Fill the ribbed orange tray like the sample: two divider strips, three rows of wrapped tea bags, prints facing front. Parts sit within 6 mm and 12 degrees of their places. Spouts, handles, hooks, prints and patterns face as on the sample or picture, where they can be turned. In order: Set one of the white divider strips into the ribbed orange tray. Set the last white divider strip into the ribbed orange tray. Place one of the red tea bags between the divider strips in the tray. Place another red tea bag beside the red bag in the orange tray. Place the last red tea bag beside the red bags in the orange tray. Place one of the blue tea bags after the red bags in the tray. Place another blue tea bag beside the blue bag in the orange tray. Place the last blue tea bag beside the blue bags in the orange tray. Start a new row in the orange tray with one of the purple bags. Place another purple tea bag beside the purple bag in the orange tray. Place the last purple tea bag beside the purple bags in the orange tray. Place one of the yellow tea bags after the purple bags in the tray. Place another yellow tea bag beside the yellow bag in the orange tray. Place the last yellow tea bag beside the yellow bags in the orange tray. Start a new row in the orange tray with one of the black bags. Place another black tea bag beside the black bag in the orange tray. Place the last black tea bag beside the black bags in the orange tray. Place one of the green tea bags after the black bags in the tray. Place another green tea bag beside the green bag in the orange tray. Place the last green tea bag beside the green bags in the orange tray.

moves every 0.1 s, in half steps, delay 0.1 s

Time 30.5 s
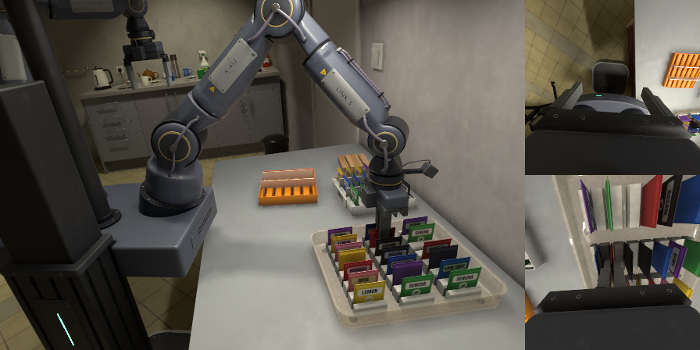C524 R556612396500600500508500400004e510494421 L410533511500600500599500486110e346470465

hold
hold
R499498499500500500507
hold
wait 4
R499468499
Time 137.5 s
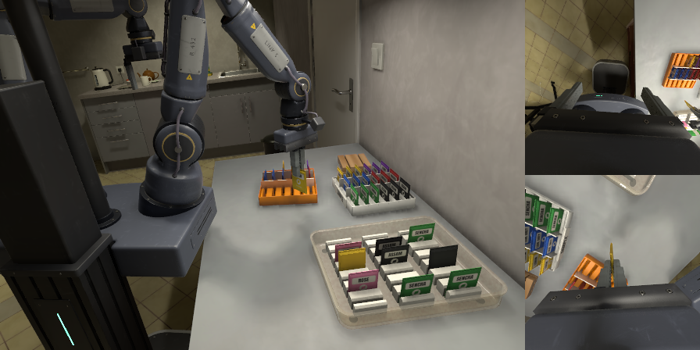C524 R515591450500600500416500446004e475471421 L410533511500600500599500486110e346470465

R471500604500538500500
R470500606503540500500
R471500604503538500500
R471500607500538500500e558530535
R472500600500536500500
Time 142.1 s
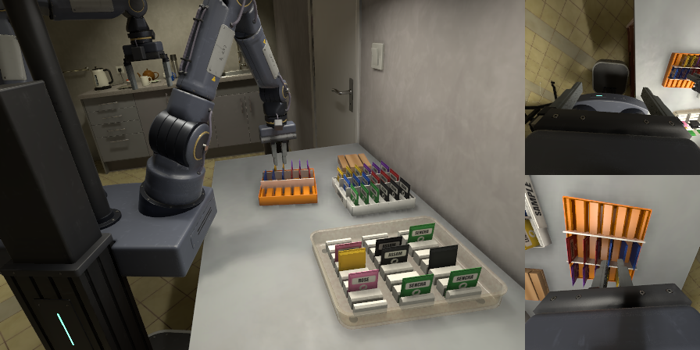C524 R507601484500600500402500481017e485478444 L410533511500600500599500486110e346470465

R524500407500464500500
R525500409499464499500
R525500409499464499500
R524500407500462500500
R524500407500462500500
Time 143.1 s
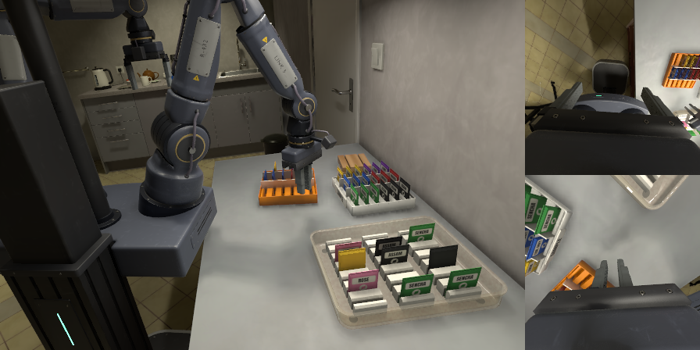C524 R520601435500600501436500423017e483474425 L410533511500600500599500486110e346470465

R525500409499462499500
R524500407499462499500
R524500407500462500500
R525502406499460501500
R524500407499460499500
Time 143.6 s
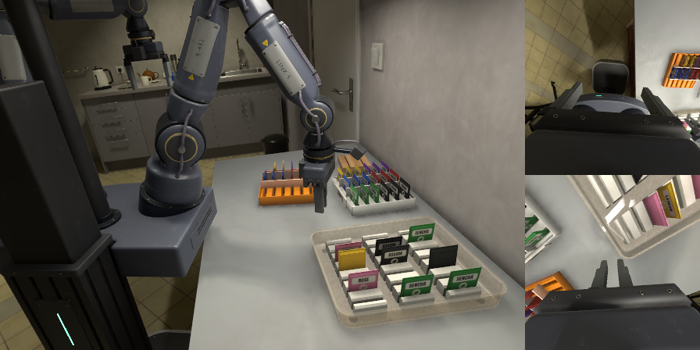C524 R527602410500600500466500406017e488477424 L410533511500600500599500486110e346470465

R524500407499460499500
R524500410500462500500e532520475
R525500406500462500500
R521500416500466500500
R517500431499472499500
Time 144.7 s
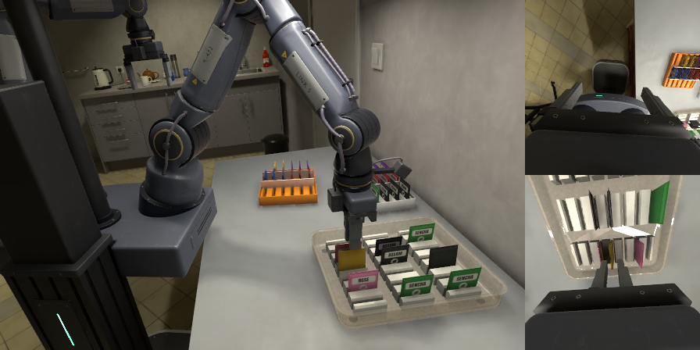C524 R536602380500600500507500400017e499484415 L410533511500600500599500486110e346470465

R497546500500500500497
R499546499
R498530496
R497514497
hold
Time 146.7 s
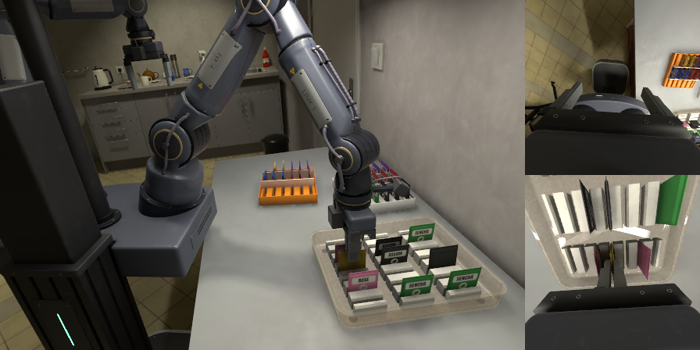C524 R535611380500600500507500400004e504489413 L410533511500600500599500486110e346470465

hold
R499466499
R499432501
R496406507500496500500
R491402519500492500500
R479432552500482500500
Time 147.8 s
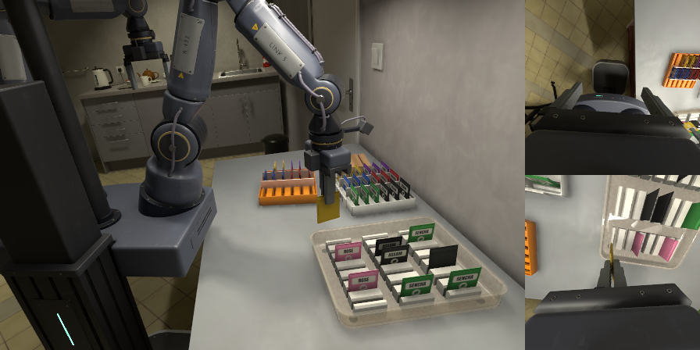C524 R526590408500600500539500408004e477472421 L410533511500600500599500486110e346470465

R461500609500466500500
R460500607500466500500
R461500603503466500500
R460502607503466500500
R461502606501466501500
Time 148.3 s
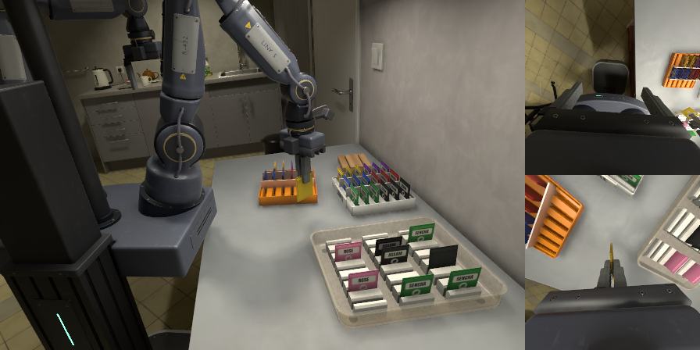C524 R516591438500600500566500425004e472470420 L410533511500600500599500486110e346470465

R463500605501466501500
R463500605500466500500
R460500607500464500500
R461502606501466501500
R463502605503466500500
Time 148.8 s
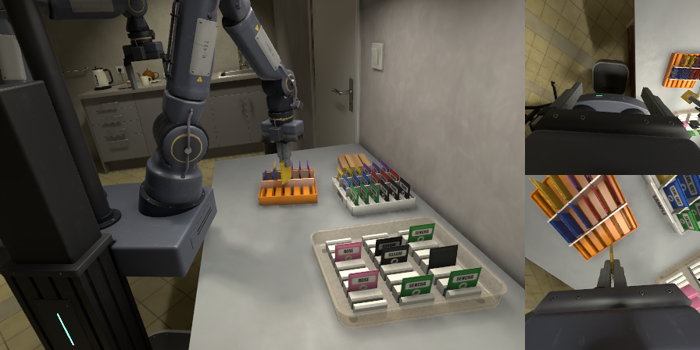C524 R507591467500600499587500450004e480473423 L410533511500600500599500486110e346470465

R461502606501466501500e554526539
R461500609500464500500
R463500607500464500500
R460500605503466500500
R466500586503472500500
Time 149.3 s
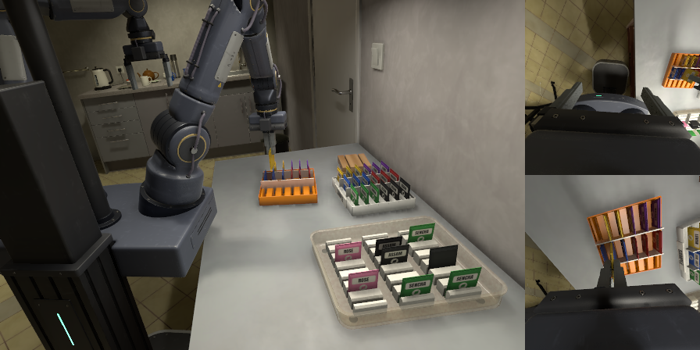C524 R497592496500600499598500481004e494481438 L410533511500600500599500486110e346470465

R475500565500478500500
R487498534500488500500
R495498511
hold
hold
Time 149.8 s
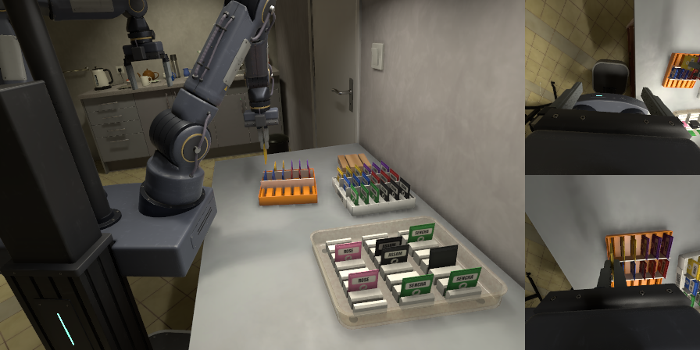C524 R494592505500600499600500491004e496484444 L410533511500600500599500486110e346470465

hold
hold
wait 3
R498514496
R498530496
R497538497
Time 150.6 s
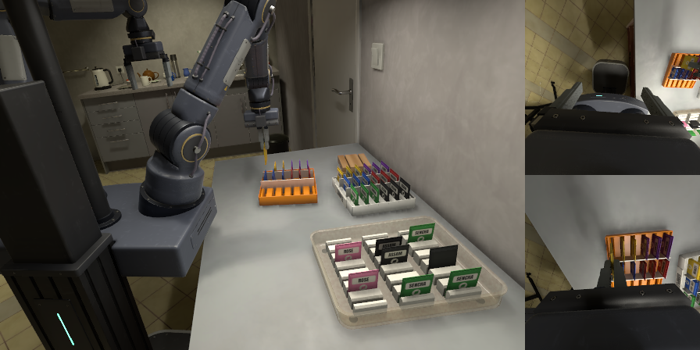C524 R494594505500600499600500491004e497486446 L410533511500600500599500486110e346470465

R497540497
R497534497
R498528496
R498524496
R497526497e515518514
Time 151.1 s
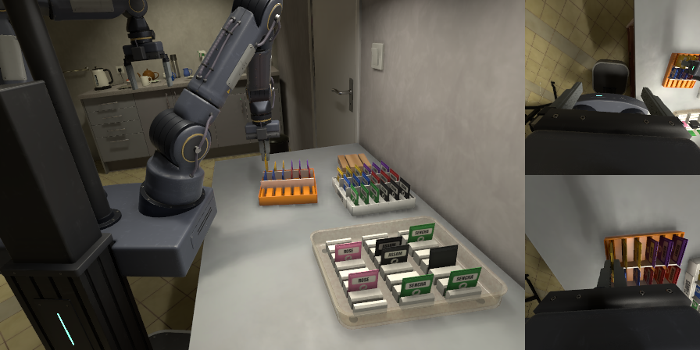C524 R494604505500600499600500491004e500489450 L410533511500600500599500486110e346470465

R499526499
R499524499
R497518500
R499512499
R499506499
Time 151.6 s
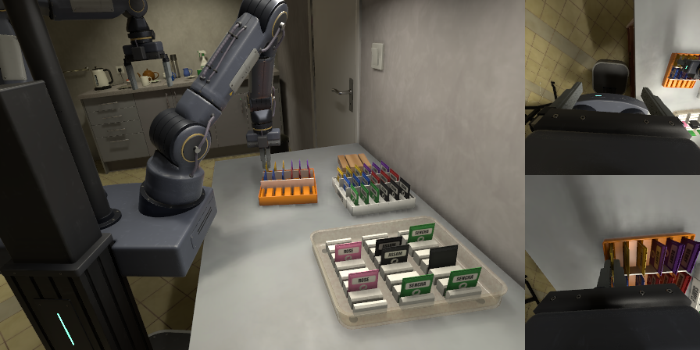C524 R494610505500600499600500491004e503493454 L410533511500600500599500486110e346470465

hold
hold
R499498499500500500513
hold
hold
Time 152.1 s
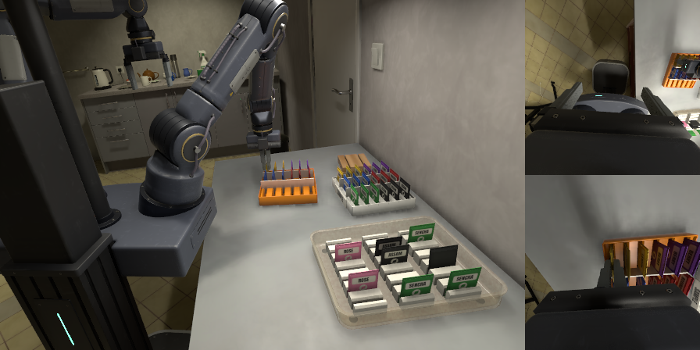C524 R494611505500600499600500491007e503493454 L410533511500600500599500486110e346470465

hold
hold
R500480497
R500452494
R512444473501508499500
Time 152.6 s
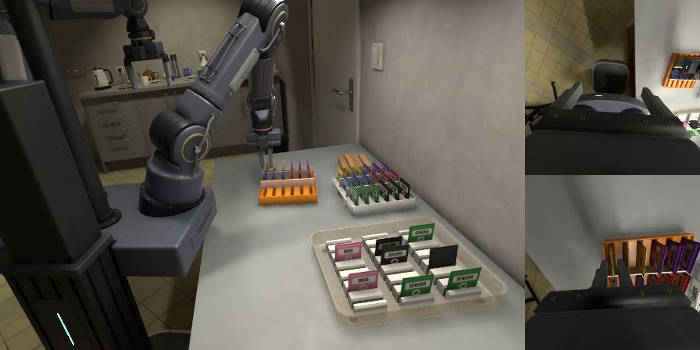C524 R494606504500600499600500490017e501491451 L410533511500600500599500486110e346470465

R530458438500522500500
R545476414500530500500
R551492405500532500500
R549500406500532500500
R549500406500532500500
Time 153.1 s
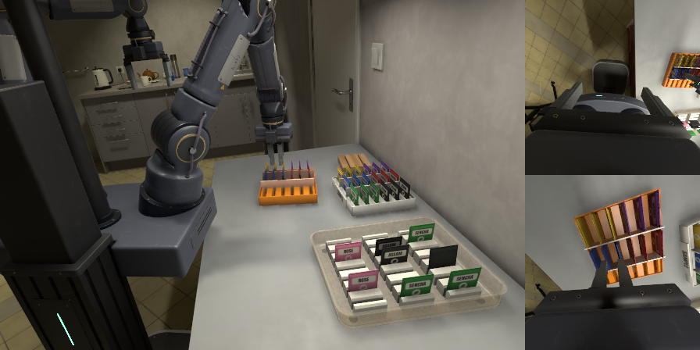C524 R505601484500600500594500466017e495481435 L410533511500600500599500486110e346470465

R551500405500532500500
R551500405500532500500
R551500405499532499500
R551498405499532499500
R549500406500532500500
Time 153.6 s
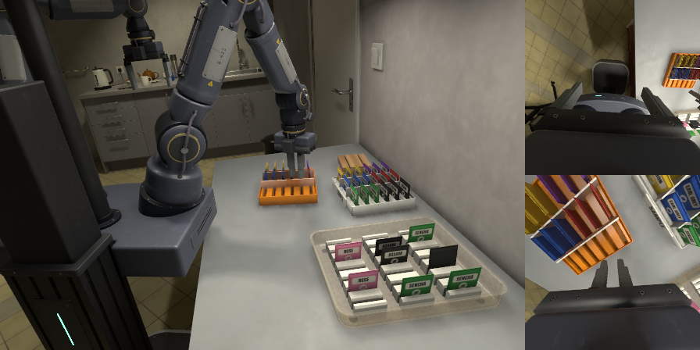C524 R519601458500600500580500439017e490477425 L410533511500600500599500486110e346470465

R551500405500532500500
R551500405499532499500
R551500405499532499500
R549500406500532500500
R548500405500532500500
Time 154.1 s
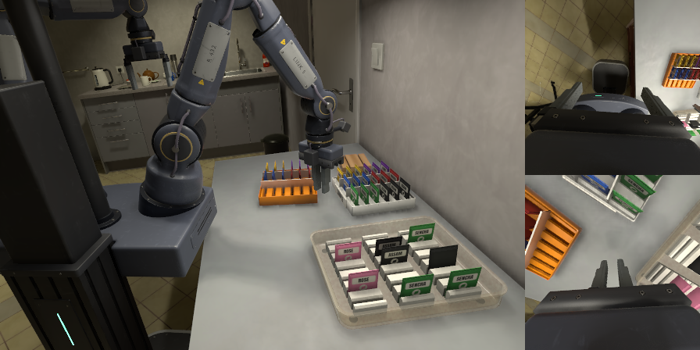C524 R533602433500600500558500419017e490478421 L410533511500600500599500486110e346470465

R548500405500532500500e520514478
R549500406499532499500e523516475
R549500406499532499500
R549500406500532500500
R551500408500532500500
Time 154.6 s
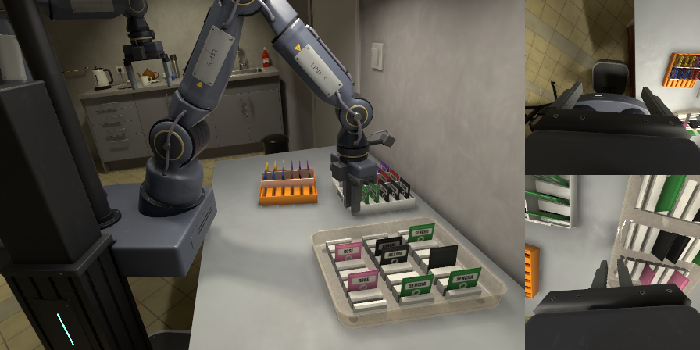C524 R547602407499600500531500405017e497483415 L410533511500600500599500486110e346470465

R549500406499532499500
R544498415499528499500
R534498431500524500500
R521500460501514499500
R508500483499506499500
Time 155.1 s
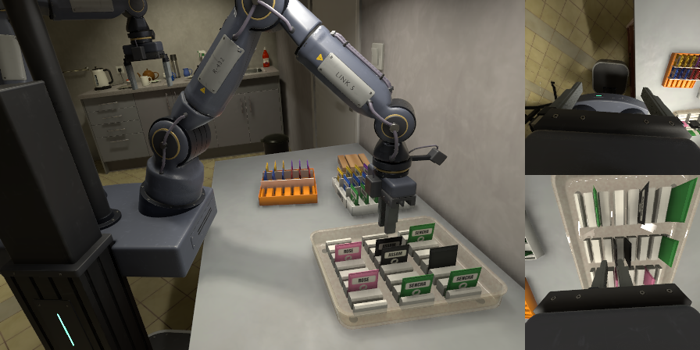C524 R557602388499600501508501400017e504490409 L410533511500600500599500486110e346470465

hold
hold
hold
hold
R497522500
R497544500501500499497
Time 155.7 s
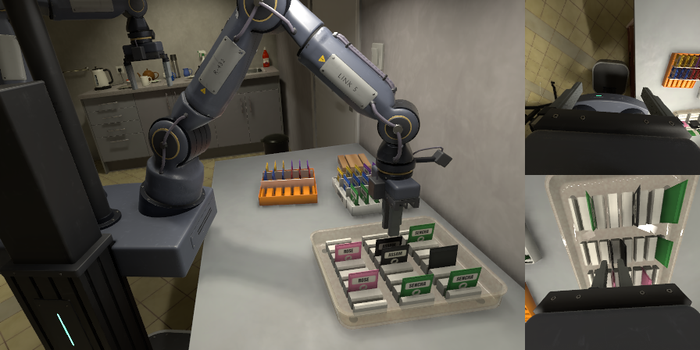C524 R557603388500600499508499400017e505491409 L410533511500600500599500486110e346470465

R497546503
R497530503
R497514503500500500500
hold
hold
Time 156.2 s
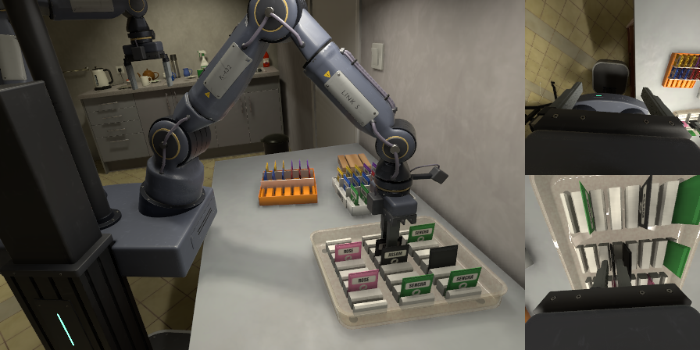C524 R557612389500600500508500400014e508494408 L410533511500600500599500486110e346470465

R499498499500500500497
hold
R497498500500500500497
hold
R499498499500500500497
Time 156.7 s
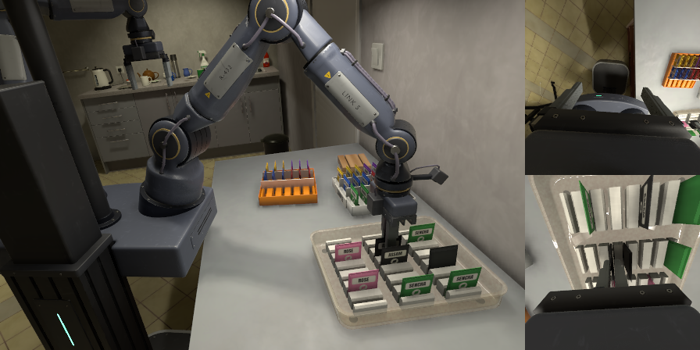C524 R557612389500600500508500400007e508494408 L410533511500600500599500486110e346470465

R499498499
hold
hold
R499466499
R497430500500500500507
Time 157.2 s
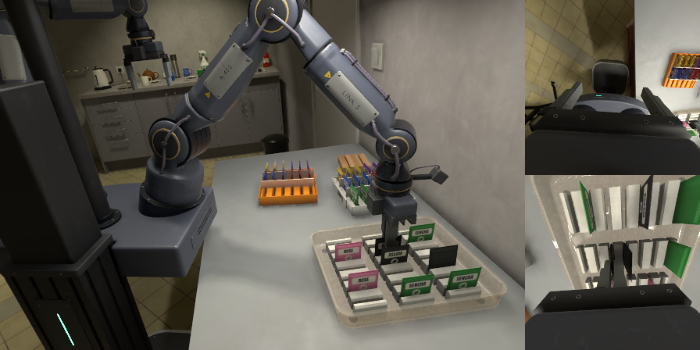C524 R557611389500600500508500400004e507493409 L410533511500600500599500486110e346470465

R496404504500504500500
R492404514500508500500
R486432533500520500500
R478466550500534500500
R475492559500538500500
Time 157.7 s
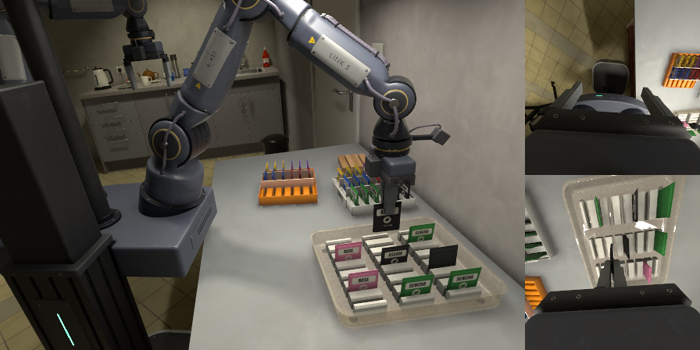C524 R555590394500600500496500400004e496482415 L410533511500600500599500486110e346470465

R475498562500538500500
R472500562501540501500
R472500562503540500500
R472502562501540499500
R474500560500538500500
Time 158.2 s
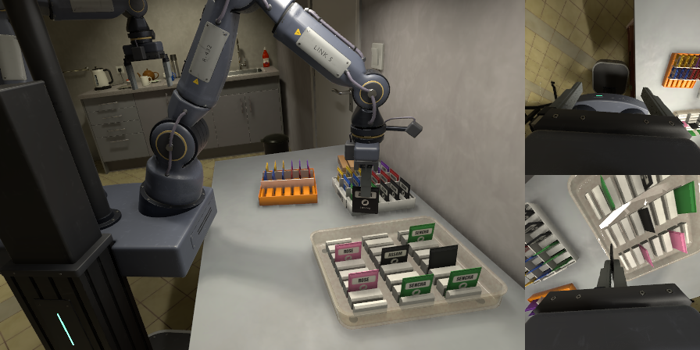C524 R549590411500600500461500408004e491478420 L410533511500600500599500486110e346470465

R474500560500540500500
R474500560501540501500
R474500560501540501500
R475500562500540500500
R472500562500540500500
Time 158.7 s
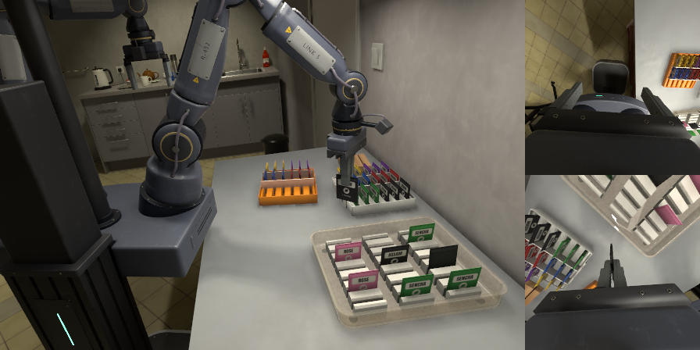C524 R542591427500600500430500428004e487476423 L410533511500600500599500486110e346470465

R472500562500540500500
R472500562501540499500
R474500560501540499500
R475500559500540500500
R474500560501538501500
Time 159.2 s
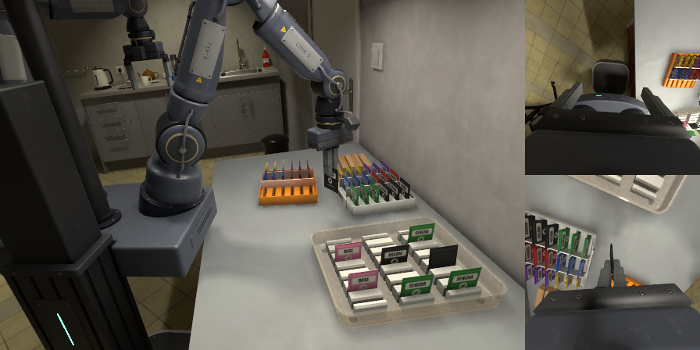C524 R536591445500600500409500459004e486476425 L410533511500600500599500486110e346470465

R472500559501538501500
R472500562500540500500e507504504
R472500562500540500500
R474500557501540499500
R478498550501534499500
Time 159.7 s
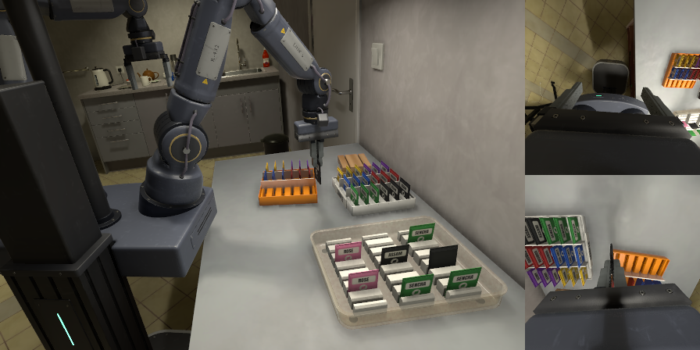C524 R530592461500600500400500493004e488477427 L410533511500600500599500486110e346470465

R483500539500526500500
R489500520500514500500
hold
hold
hold
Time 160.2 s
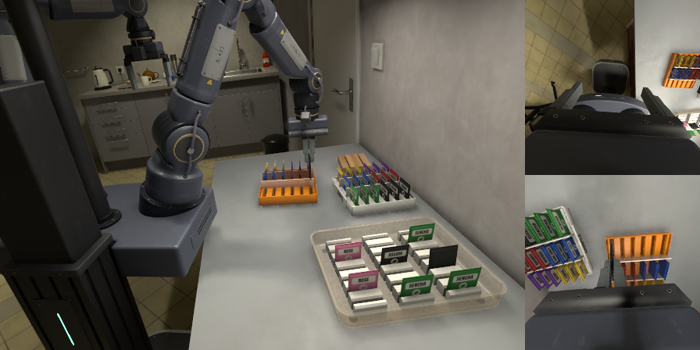C524 R527592468500600500400500509004e489477429 L410533511500600500599500486110e346470465

R499514499500502500500
R499530499
R499538499
R499536499
R499532501
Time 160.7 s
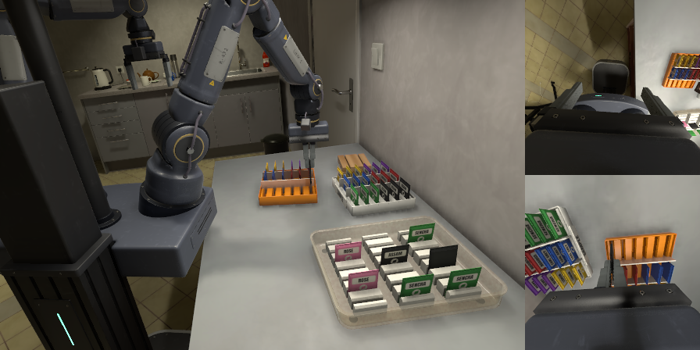C524 R527599468500600500400500510004e493480432 L410533511500600500599500486110e346470465

R499528504
R499526504
R497526500
R499526499
R497524497
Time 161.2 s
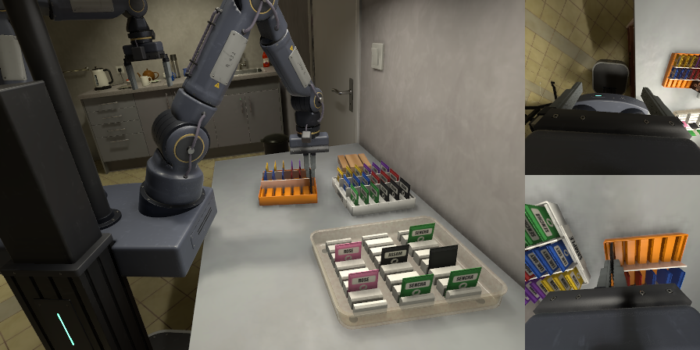C524 R527607469500600500400500510004e498484436 L410533511500600500599500486110e346470465

R499518499
R499512499
hold
hold
R497498497
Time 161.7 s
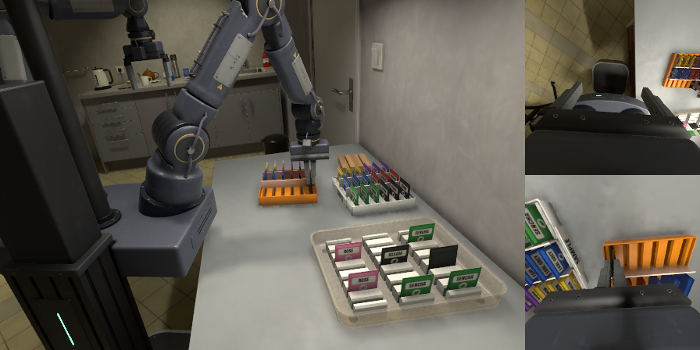C524 R527611469500600500400500510004e500486438 L410533511500600500599500486110e346470465

hold
R499498499500500500513
hold
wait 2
R499494499
R497468497
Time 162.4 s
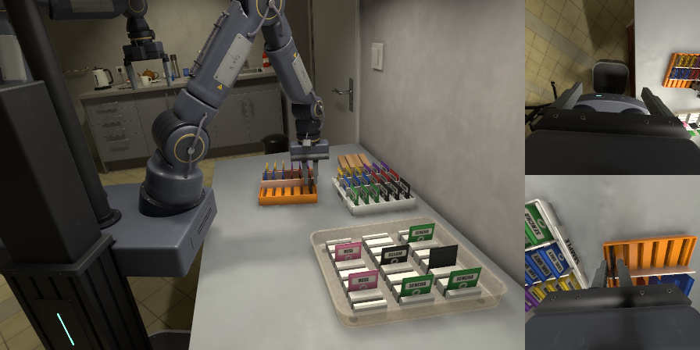C524 R527611469500600500400500510017e500485438 L410533511500600500599500486110e346470465

R500444492501496499500
R509446470501484499500
R517464447500470500500
R519484436499464501500
R520496434500464500500
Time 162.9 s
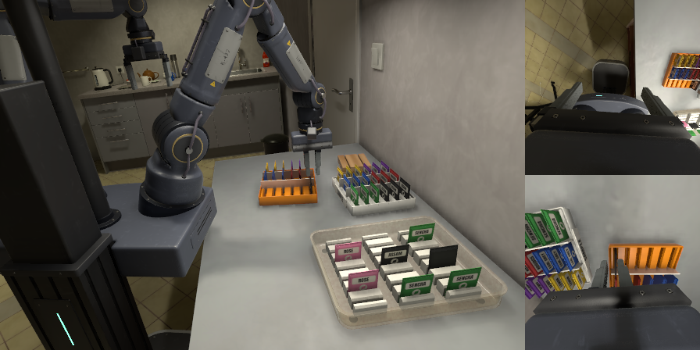C524 R530601462500600500400500494017e493480429 L410533511500600500599500486110e346470465

R522500433500464500500
R520500434500464500500
R522500433500462500500
R522498436500462500500
R522498436500462500500
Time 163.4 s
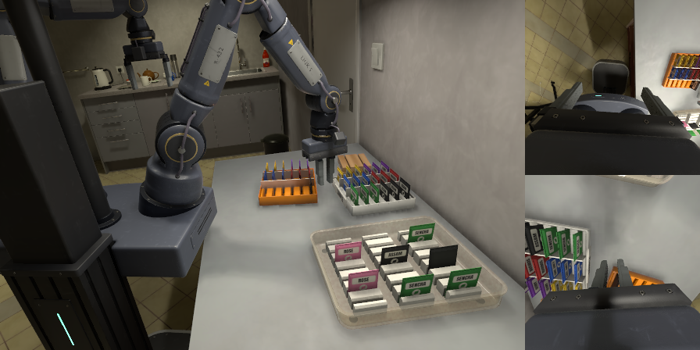C524 R536601444500600500408500461017e493479424 L410533511500600500599500486110e346470465

R520500434499464499500e505504477
R520500431499462499500
R520500434500462500500
R522500433500462500500
R521500437500464500500
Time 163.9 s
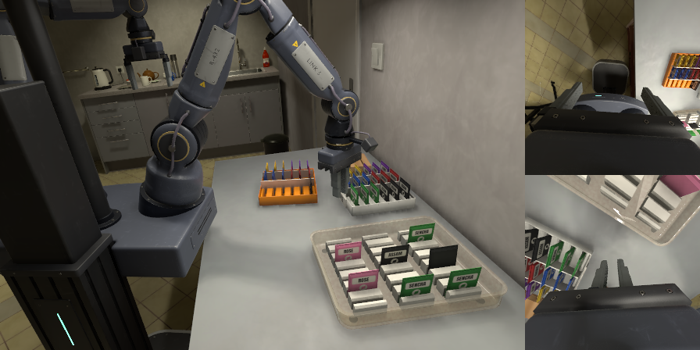C524 R542601426500600500426500432017e495481419 L410533511500600500599500486110e346470465

R522498433500462500500
R522498433500462500500
R522500433500462500500
R520500434499462499500
R521500437499464499500
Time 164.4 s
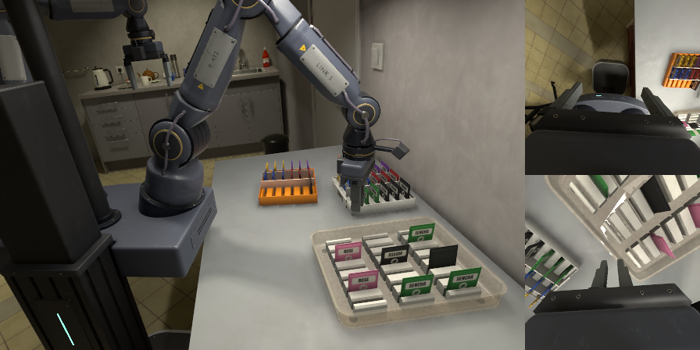C524 R548602409500600500454500411017e498484413 L410533511500600500599500486110e346470465

R520500434500464500500
R520500434500464500500
R520500434500462500500
R523500434500462500500e511520461
R521500437500464500500e512520467
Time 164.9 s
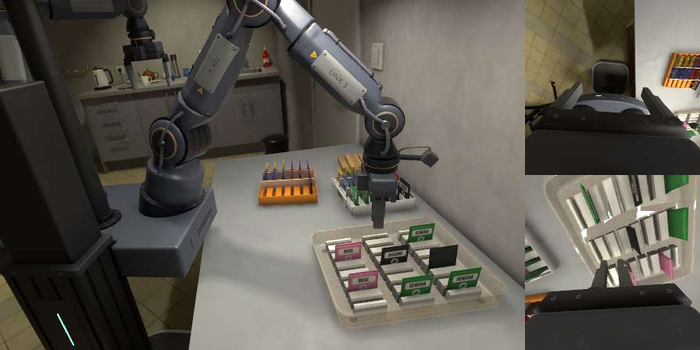C524 R554602391499600500487500401017e501489405 L410533511500600500599500486110e346470465

R518500446499470499500e513516480
R511500461500478497500e511512488
R505498477500488500500
R500498492500496500500
hold
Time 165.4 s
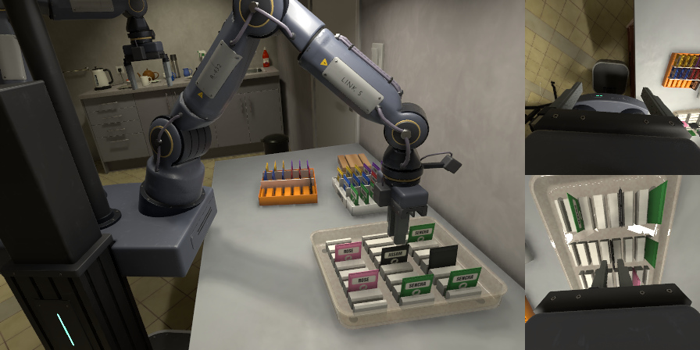C524 R558602381500600500508500400017e503491402 L410533511500600500599500486110e346470465

hold
hold
hold
R499498501
hold
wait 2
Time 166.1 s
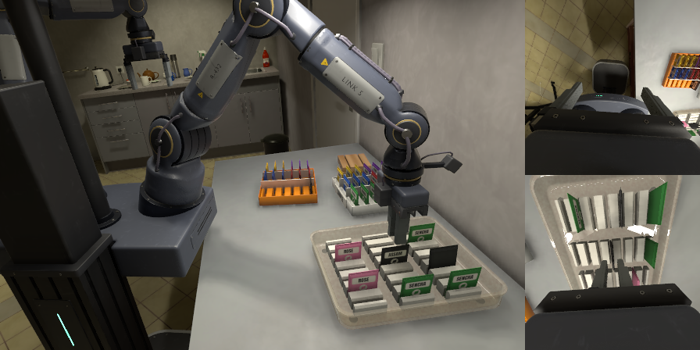C524 R558602381500600500507500400017e503491402 L410533511500600500599500486110e346470465

R497524500
R497546500500500500497
R497546503
R499530504
R497514503
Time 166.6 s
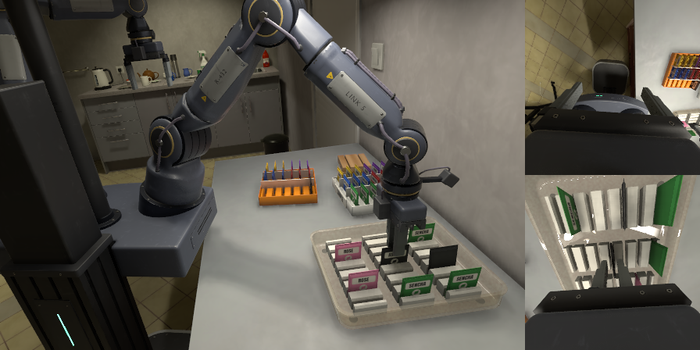C524 R558611381500600500507500400014e507495400 L410533511500600500599500486110e346470465

hold
hold
R499498499500500500497
hold
R499498499500500500497
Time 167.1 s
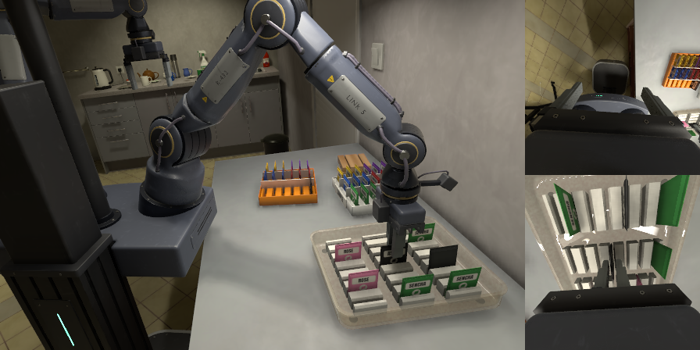C524 R558612382500600500507500400011e507496400 L410533511500600500599500486110e346470465

hold
R497498500501500499497
hold
R499498499500500500500
hold
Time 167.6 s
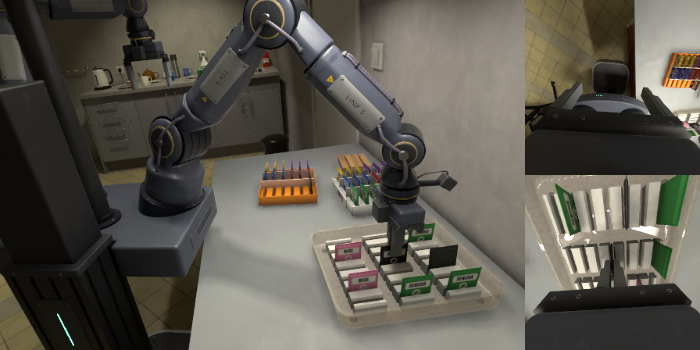C524 R558611382500600500507500400004e507496400 L410533511500600500599500486110e346470465

hold
R497498500500500500507
hold
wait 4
R499466499
R499432499
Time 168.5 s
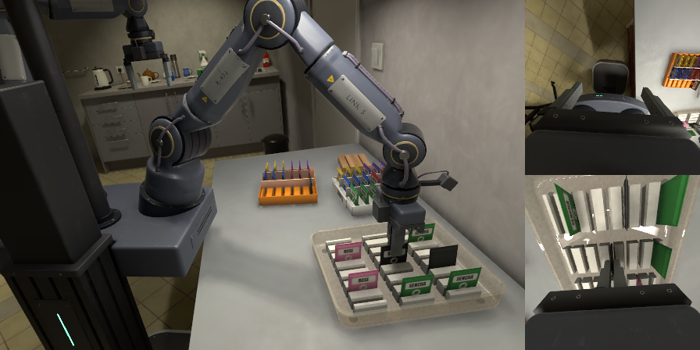C524 R557611382499600500507500400004e506494401 L410533511500600500599500486110e346470465

R496406504500502500500
R491400513500508500500
R480432536500520500500
R472468559500532500500
R470490568500538500500
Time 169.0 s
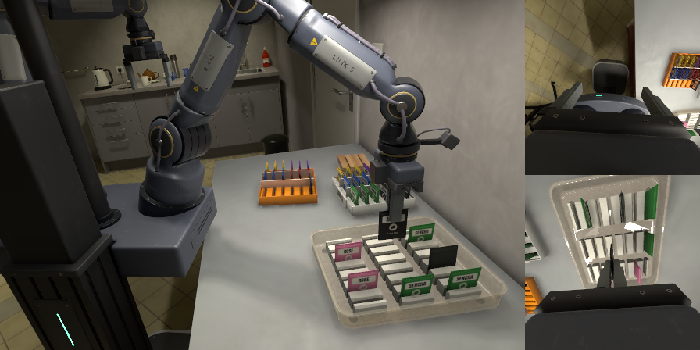C524 R555590387500600500497500400004e496483410 L410533511500600500599500486110e346470465

R468498566500540500500
R468500566501540501500
R466500569501540501500
R467500568500540500500
R468500566500538500500
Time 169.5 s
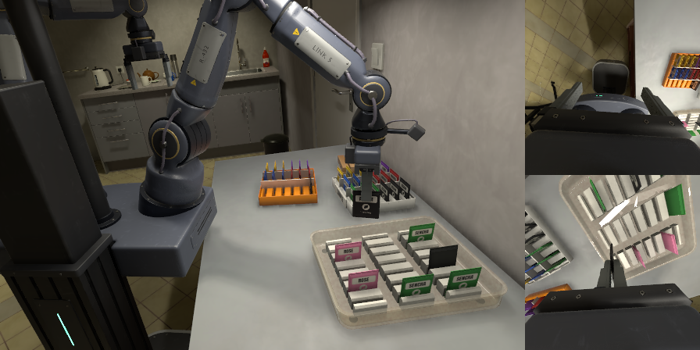C524 R547590406500600500461500408004e490478417 L410533511500600500599500486110e346470465

R468500566501540499500
R467502568501540499500
R468500566500540500500
R468500569501540501500
R467500568501540501500
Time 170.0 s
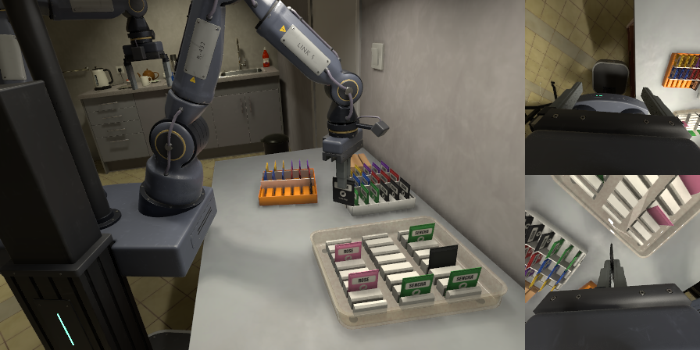C524 R539591424500600499430500428004e485475420 L410533511500600500599500486110e346470465

R466500569500540500500
R467500568500540500500
R468500566501540499500
R467500568501540499500
R468500566501540501500
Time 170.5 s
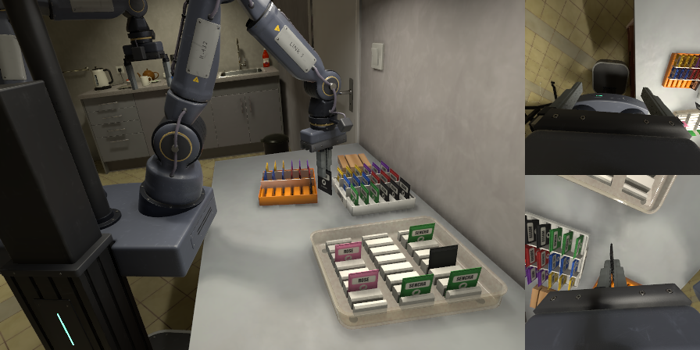C524 R531591443500600500409500458004e483474422 L410533511500600500599500486110e346470465

R468500566501540501500
R467500568500540500500
R467500568501540499500
R467500565501540499500
R471500555500534500500
